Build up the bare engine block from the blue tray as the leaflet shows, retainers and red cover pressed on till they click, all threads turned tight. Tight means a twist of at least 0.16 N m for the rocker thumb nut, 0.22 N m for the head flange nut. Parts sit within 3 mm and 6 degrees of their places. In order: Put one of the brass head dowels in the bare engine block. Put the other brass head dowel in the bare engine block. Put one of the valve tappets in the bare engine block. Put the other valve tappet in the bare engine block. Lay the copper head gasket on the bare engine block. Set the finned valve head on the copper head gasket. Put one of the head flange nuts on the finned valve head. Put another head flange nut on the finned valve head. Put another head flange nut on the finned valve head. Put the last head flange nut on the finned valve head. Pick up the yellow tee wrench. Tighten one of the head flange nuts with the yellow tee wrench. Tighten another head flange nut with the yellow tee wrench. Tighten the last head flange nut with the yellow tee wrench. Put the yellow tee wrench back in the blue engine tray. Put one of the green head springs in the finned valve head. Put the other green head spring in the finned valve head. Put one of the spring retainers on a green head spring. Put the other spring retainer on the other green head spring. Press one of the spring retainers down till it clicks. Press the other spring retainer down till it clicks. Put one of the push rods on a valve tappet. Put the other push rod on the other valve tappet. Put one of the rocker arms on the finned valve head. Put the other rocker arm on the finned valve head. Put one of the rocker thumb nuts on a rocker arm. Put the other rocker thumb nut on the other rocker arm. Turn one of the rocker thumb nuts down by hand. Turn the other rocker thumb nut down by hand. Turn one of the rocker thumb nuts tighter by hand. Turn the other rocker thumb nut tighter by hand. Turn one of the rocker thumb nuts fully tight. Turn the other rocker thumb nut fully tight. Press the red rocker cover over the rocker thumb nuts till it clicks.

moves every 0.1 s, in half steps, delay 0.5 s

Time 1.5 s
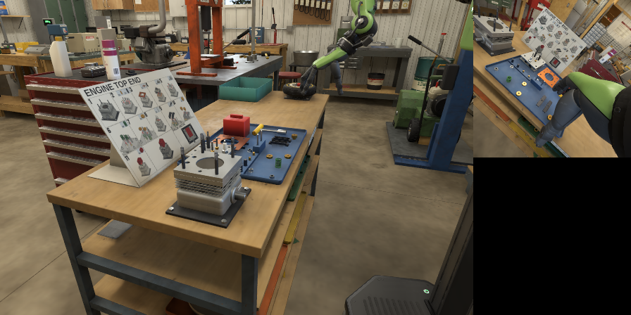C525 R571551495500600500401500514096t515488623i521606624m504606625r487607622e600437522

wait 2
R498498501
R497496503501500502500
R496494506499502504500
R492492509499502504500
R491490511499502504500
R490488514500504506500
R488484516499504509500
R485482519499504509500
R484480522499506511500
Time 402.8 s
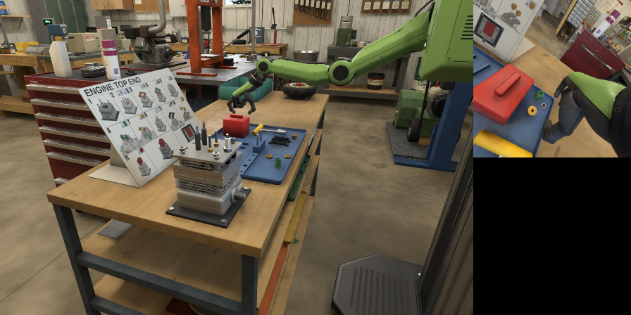C525 R505588556503600498406504534036t515512612i515582614m506543574r490540566e595540524

Ri504493503
Ri502493502
Ri501493502
Ri500495502
Ri500499502
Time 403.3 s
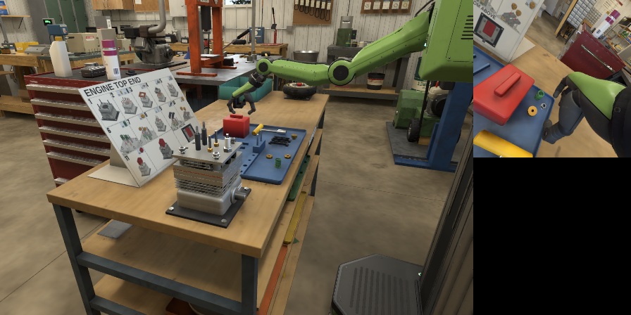C525 R505588556503600498406504534033t515512612i520577617m506543574r490540566e595540524

Ri500502502
Ri500503502
Ri500503502
Ri500503502
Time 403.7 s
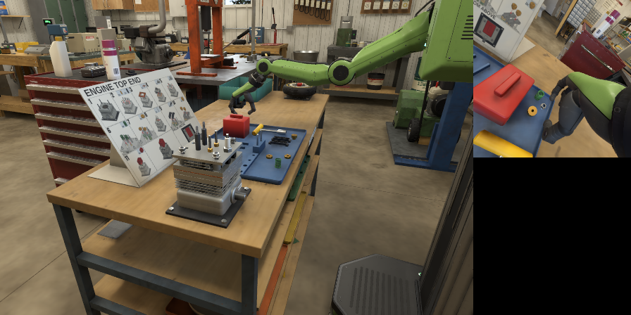C525 R505588556503600498406504534030t515512612i521570619m506543574r490540566e595540524

Ri500503502
R498502501501500502500i500504502
R493516504504500507500
R488530508507500515500i500502501
R488538508507502515500
R489536506504502513500
R495532504
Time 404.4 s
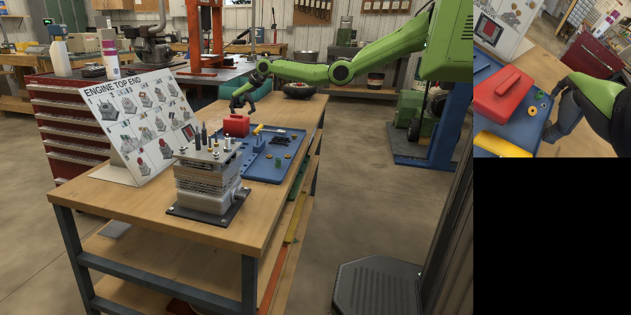C525 R505588556503600499406503534033t515511612i521576624m506543574r490540566e595540524

R498528501
R500520500501500502500
R504514499
R508506498
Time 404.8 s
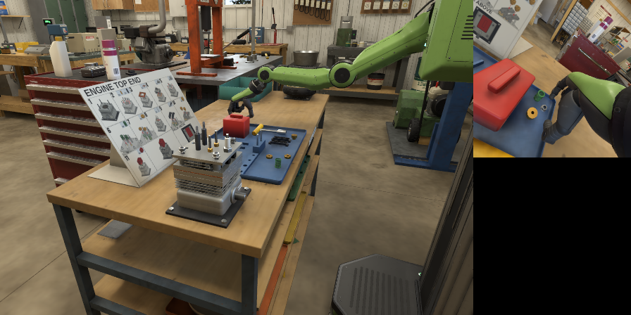C525 R502594558494600502406494535034t515511612i521578625m506543574r490540566e596542524

R507500496
R509500495
R509500495i499500500
R510500497
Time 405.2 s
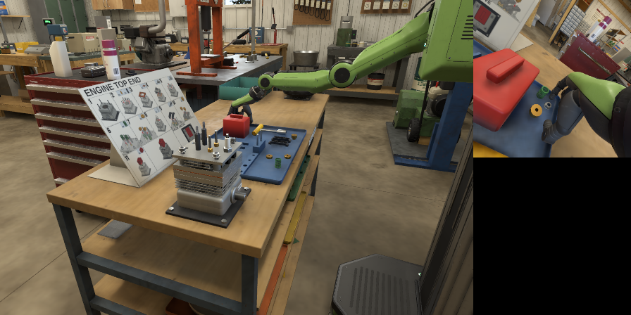C525 R502600558492600503407491535034t515511612i521578625m506543574r490540566e596542524

R510500497
R511502494
R511500494i501499500
R511500494
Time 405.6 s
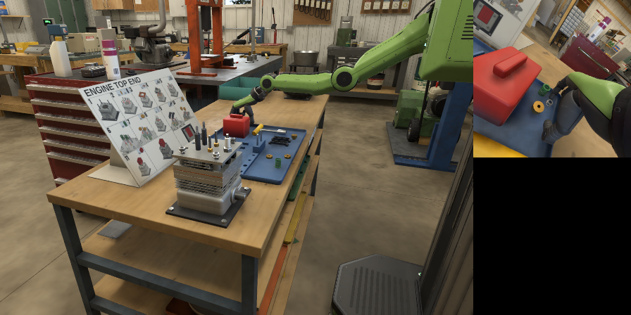C525 R504600557492600503407491535034t515511612i521578626m506543574r490540566e599546523

R509498495i501498499
R504490499
R500480500
R494466502i500501500
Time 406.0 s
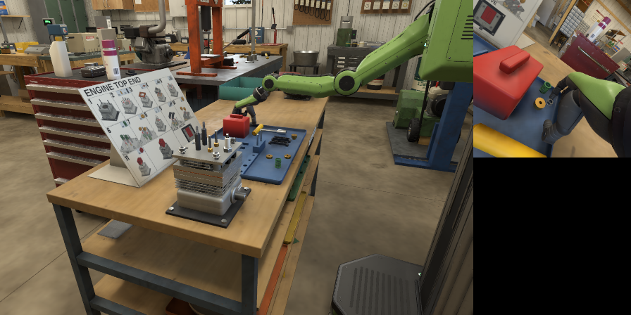C525 R506600556491600503407491535034t515511612i521578626m506543574r490540566e601549522

R492460502
R494472502i499501501
R498490501
hold
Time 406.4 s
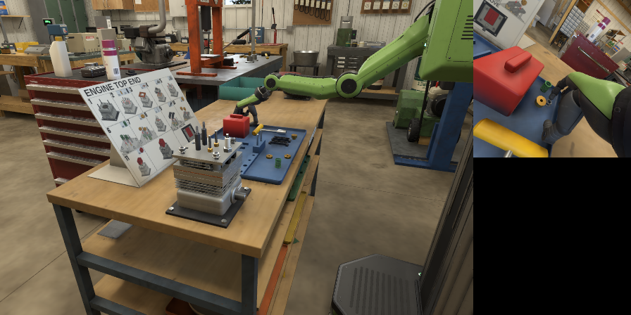C525 R507598556492600503407491535033t515511612i522576625m506543574r490540566e602551521

hold
hold
R501518497500498500500
R503532495
